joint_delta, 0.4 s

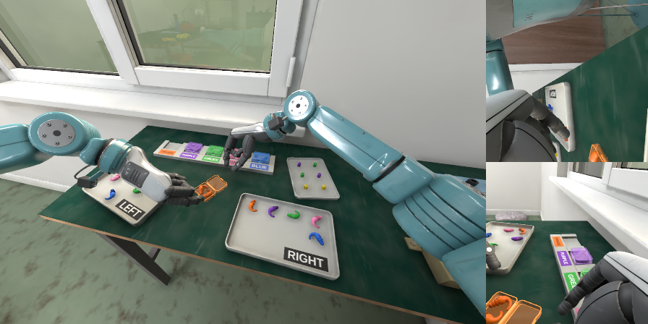R joints 102 3 -68 60 102 -66 2, 604 129 39, -49 31 -82, 53 85 0, 5, tips 15 33 124, 15 62 125, 7 43 74. L joints 116 82 -92 130 128 -46 -107, 496 195 49, 59 -38 -72, 53 85 -1, 39, tips 15 -9 124, 15 -84 126, 6 -43 74. Torso joints 48. Base. Camera 283 19 357, 72 17 -68, 23 -97 0

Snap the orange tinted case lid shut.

R493497499498499501492501t500500500i500500500m500500500 L483481492487485519492501t500500500i500500500m500500500
